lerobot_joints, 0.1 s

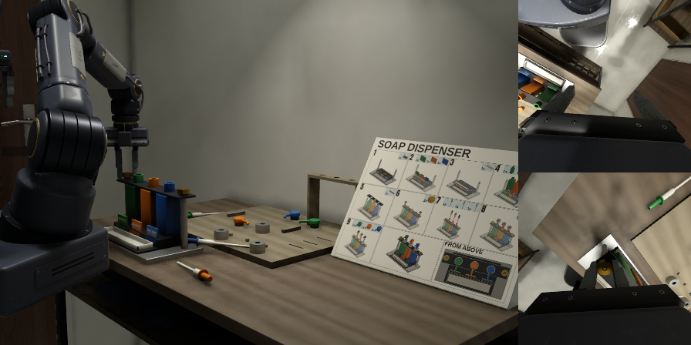R joints -52 63 -50 77 27 64 158, 525 -6 934, 0 0 -100, 46 -89 0, 27. L joints -25 -8 -8 110 -20 84 20, 311 231 1123, 0 0 -100, 0 100 0, 110. Torso joints 519. Base. Camera -790 -903 1192, 92 37 -16, 37 -93 0
{"right_j1.pos": -51.7, "right_j2.pos": 62.5, "right_j3.pos": -49.9, "right_j4.pos": 76.6, "right_j5.pos": 27.0, "right_j6.pos": 63.5, "right_j7.pos": 158.3, "right_grip.pos": 24, "left_j1.pos": -24.7, "left_j2.pos": -8.0, "left_j3.pos": -8.4, "left_j4.pos": 109.9, "left_j5.pos": -20.5, "left_j6.pos": 84.4, "left_j7.pos": 19.7, "left_grip.pos": 100, "t1.pos": 519.1, "forward.pos": 0.0, "left.pos": 0.0, "turn_left.pos": 0.0}

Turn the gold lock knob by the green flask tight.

{"right_j1.pos": -51.7, "right_j2.pos": 62.6, "right_j3.pos": -49.9, "right_j4.pos": 76.5, "right_j5.pos": 26.9, "right_j6.pos": 63.6, "right_j7.pos": 158.3, "right_grip.pos": 38, "left_j1.pos": -24.7, "left_j2.pos": -8.0, "left_j3.pos": -8.4, "left_j4.pos": 109.9, "left_j5.pos": -20.5, "left_j6.pos": 84.4, "left_j7.pos": 19.6, "left_grip.pos": 100, "t1.pos": 519.1, "forward.pos": 0.1, "left.pos": 0.0, "turn_left.pos": 0.0}
